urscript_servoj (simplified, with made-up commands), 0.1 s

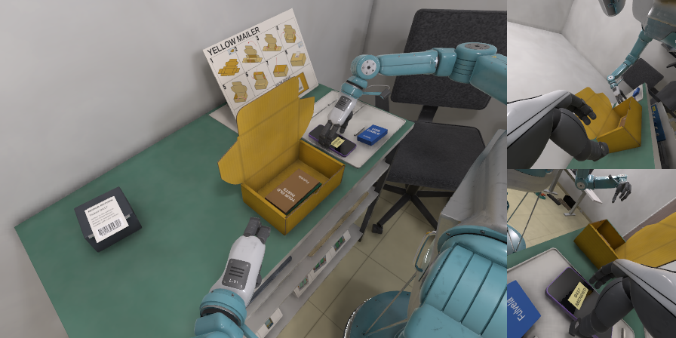R joints 90 48 -81 93 106 -61 -54, 540 -163 830, 8 0 -100, -1 100 0, 75, tips 15 2 125, 21 91 125, 4 92 125. L joints 5 41 47 121 118 -86 -43, 384 332 969, 32 -55 -77, -39 66 -64, 46, tips 15 -16 125, 22 -77 125, 4 -77 125. Torso joints 190. Base. Camera 181 507 1471, 51 -45 -73, -71 -70 -6
right: servoj([1.5633, 0.8315, -1.4147, 1.6298, 1.8548, -1.0665, -0.9435])
right: rq_move(57)
right: set_thumb([0.015, 0.002, 0.125])
right: set_index([0.021, 0.091, 0.125])
right: set_middle([0.004, 0.092, 0.125])
left: servoj([0.0837, 0.7101, 0.8215, 2.1105, 2.0605, -1.5070, -0.7424])
left: rq_move(133)
left: set_thumb([0.015, -0.016, 0.125])
left: set_index([0.022, -0.077, 0.125])
left: set_middle([0.004, -0.077, 0.125])
set_torso([0.190])
set_base([0.000, 0.000, 0.0000])

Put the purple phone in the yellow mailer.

right: servoj([1.5472, 0.8471, -1.4113, 1.6198, 1.8630, -1.0663, -0.9751])
right: set_index([0.021, 0.092, 0.125])
left: servoj([0.0841, 0.7106, 0.8214, 2.1116, 2.0604, -1.5064, -0.7416])
left: rq_move(132)
left: set_thumb([0.015, -0.016, 0.124])
left: set_middle([0.004, -0.078, 0.126])
